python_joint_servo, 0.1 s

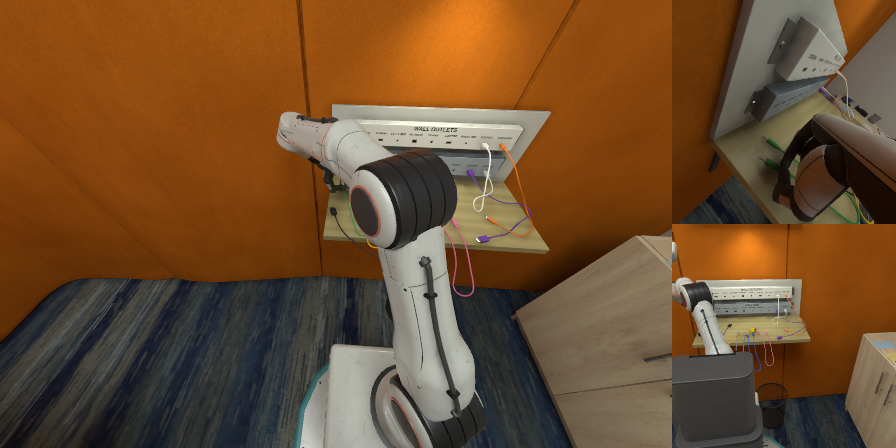R joints -31 27 81 -69 99 83, 650 177 897, 6 -3 -100, 29 -95 4, 0, tips 25 56 155, 27 76 156, 9 64 90, -14 61 80, -31 59 73. Torso joints 353. Base. Camera 20 163 1418, 67 4 -74, 7 -100 0
arm.servo_j([-0.534, 0.468, 1.419, -1.213, 1.723, 1.455])
arm.gripper.move(0.000)
arm.move_thumb(0.025, 0.056, 0.155)
arm.move_index(0.027, 0.076, 0.156)
arm.move_middle(0.009, 0.064, 0.090)
arm.move_ring(-0.014, 0.061, 0.080)
arm.move_little(-0.031, 0.059, 0.073)
torso.move(0.353)
base.move(0.000, 0.000, 0.000)

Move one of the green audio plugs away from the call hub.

arm.servo_j([-0.533, 0.466, 1.421, -1.209, 1.720, 1.454])
arm.move_thumb(0.025, 0.060, 0.153)
arm.move_index(0.027, 0.073, 0.154)
arm.move_ring(-0.014, 0.061, 0.081)
